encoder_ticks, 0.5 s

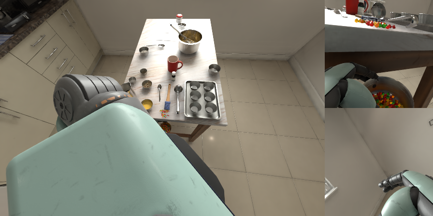R joints 121 51 -76 111 -152 79 -34, 495 53 1396, 50 83 -25, 85 -53 -8, 81, tips 13 -10 103, 18 89 104, 3 90 105. L joints -44 0 1 96 126 -25 -52, 183 238 700, 53 -61 -59, -75 -67 2, 76, tips 13 7 104, 18 -84 105, 3 -80 106. Torso joints 306. Head 52 60. Camera 64 52 1416, 25 39 -89, 78 -62 -5
3430,2632,1186,3312,324,2944,1656,81,13,-10,103,18,89,104,3,90,105,1543,2044,2063,3139,3481,1760,1460,76,13,7,104,18,-84,105,3,-80,106,306,2635,2734

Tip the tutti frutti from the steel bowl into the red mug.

3428,2632,1185,3314,321,2944,1658,81,13,-10,103,18,89,104,3,90,105,1549,2048,2060,3140,3475,1770,1464,61,13,-14,107,18,-66,106,4,-73,106,306,2634,2733
